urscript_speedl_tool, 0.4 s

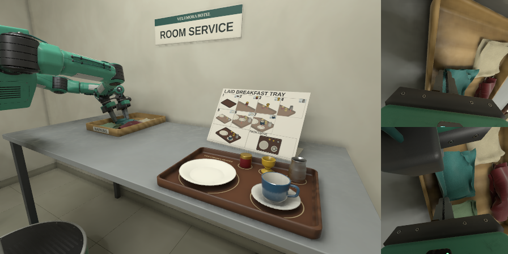R -524 304 1347, 38 92 -5, 80 -35 -48, 2. L -471 306 1438, 28 93 -23, 80 -36 -47, 9. Base. Camera 335, 0 25 97, 100 0 0

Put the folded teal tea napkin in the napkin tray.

speedl(in_tool([0.002, 0.004, 0.002, 0.00, 0.00, 0.00]), a=5) # right
rq_move(224) # right
speedl(in_tool([0.000, 0.001, 0.001, 0.00, 0.00, 0.00]), a=5) # left
rq_move(200) # left
set_base([0.000, 0.000, 0.000])
